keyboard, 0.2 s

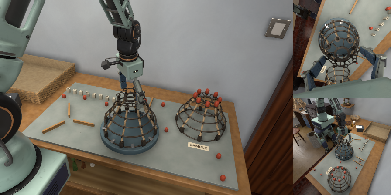R -24 477 683, 8 99 14, -52 -7 85, 126. Base. Camera 686, 5 57 82, 100 -8 0

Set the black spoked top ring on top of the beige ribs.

> d1 f2 s2 i1 j3 x6
